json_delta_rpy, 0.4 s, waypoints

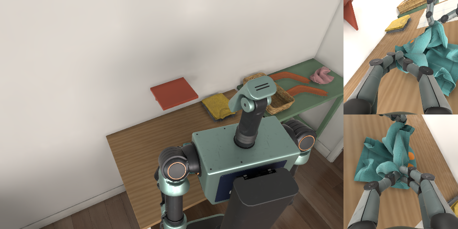R 388 -55 95, 37 69 -62, 89 -8 44, 0, tips 0 -9 145, 12 5 146, -12 5 147. L 401 111 110, 68 -65 -35, -73 -50 -47, 0, tips 0 1 144, 12 -2 147, -12 -13 145. Base. Camera -384 332 1297, 66 -14 -74, -23 -97 -3

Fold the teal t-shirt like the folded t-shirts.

{"right": {"position": {"x": -42.2, "y": 5.8, "z": -24.7}, "rotation": {"roll": 1.8, "pitch": -4.7, "yaw": 0.0}, "thumb": {"thumb_x": 0.0, "thumb_y": 12.4, "thumb_z": -5.7}, "index": {"index_x": 0.0, "index_y": -9.6, "index_z": -4.6}, "middle": {"middle_x": 0.0, "middle_y": -10.9, "middle_z": -5.0}}, "left": {"position": {"x": -42.2, "y": 7.4, "z": -34.7}, "rotation": {"roll": 0.1, "pitch": -3.7, "yaw": 0.0}, "thumb": {"thumb_x": 0.0, "thumb_y": -9.7, "thumb_z": -5.4}, "index": {"index_x": 0.0, "index_y": 11.3, "index_z": -5.1}, "middle": {"middle_x": 0.0, "middle_y": 4.9, "middle_z": -1.8}}, "base": {"forward": 0.0, "left": -0.2, "turn_left": 0.0}}
